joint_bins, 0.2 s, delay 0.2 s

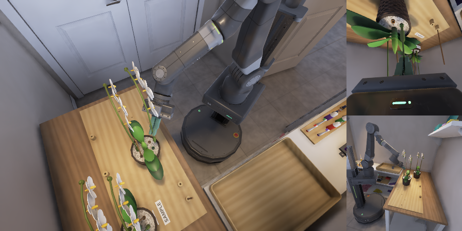R joints 26 25 96 63 38 -90, 558 -143 259, 72 26 -64, -33 94 0, 3. Torso joints 489. Base. Camera 708 57 874, -37 -26 -89, -62 79 2

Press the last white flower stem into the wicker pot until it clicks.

127 130 126 128 127 129 1 128 128 128 128
